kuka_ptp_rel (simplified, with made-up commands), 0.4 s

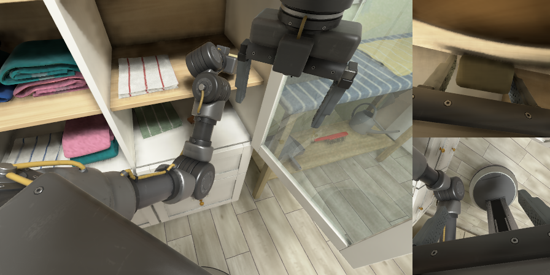R joints 154 -7 -116 98 -39 57 -152, 383 55 442, 0 0 -100, 0 -100 0, 110. L joints 41 -10 6 103 29 -77 142, 732 276 291, 90 0 -44, 0 100 0, 75. Torso joints 633. Camera 119 37 644, 58 31 -76, 48 -88 0

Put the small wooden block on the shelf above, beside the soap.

R: PTP_REL {A1 0.02, A2 -0.06, A3 0.04, A4 -0.03, A5 -0.01, A6 0.02, A7 0.04}
L: PTP_REL {A1 -0.15, A2 2.76, A3 -3.83, A4 2.51, A5 3.27, A6 -3.11, A7 1.13}
